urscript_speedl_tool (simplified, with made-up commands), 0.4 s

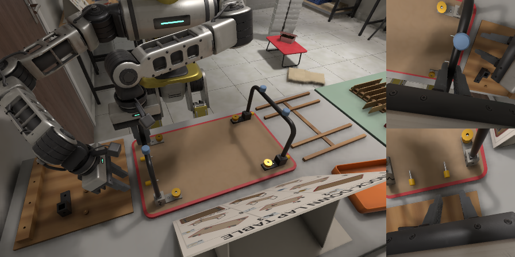R -202 518 301, 40 91 14, 33 0 -95, 34. L -142 424 373, 0 100 0, -95 0 -32, 13. Base. Camera 591, -1 72 69, 100 2 0

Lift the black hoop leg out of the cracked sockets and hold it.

right: speedl(in_tool([0.000, 0.000, 0.000, 0.00, 0.00, 0.00]), a=5)
right: rq_move(176)
left: speedl(in_tool([0.000, 0.000, -0.037, 0.00, 0.00, 0.00]), a=5)
left: rq_move(255)
set_base([0.000, 0.000, 0.000])
